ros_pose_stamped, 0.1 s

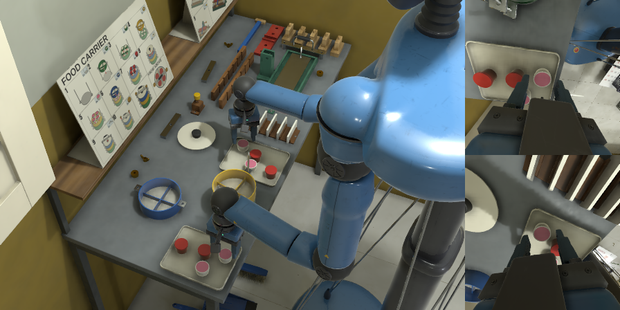R 566 -204 881, 0 0 -100, -73 -69 0, 54. L 377 195 880, 0 0 -100, -99 -10 0, 54. Base. Camera -142 965 2315, 36 -56 -74, -84 -54 0
right_pose: {position: {x: 0.5659, y: -0.2040, z: 0.8811}, orientation: {x: 0.919, y: -0.395, z: 0.002, w: 0.001}}
right_gripper: {position: 0.0542}
left_pose: {position: {x: 0.3771, y: 0.1953, z: 0.8799}, orientation: {x: -0.742, y: 0.671, z: -0.002, w: 0.001}}
left_gripper: {position: 0.0538}
base: {forward: 0.0000, left: 0.0000, turn_left: 0.000}

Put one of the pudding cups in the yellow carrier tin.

right_pose: {position: {x: 0.5655, y: -0.2039, z: 0.8814}, orientation: {x: 0.919, y: -0.395, z: 0.002, w: 0.001}}
left_pose: {position: {x: 0.3764, y: 0.1948, z: 0.8786}, orientation: {x: -0.742, y: 0.670, z: -0.002, w: 0.001}}
base: {forward: 0.0000, left: 0.0001, turn_left: 0.000}
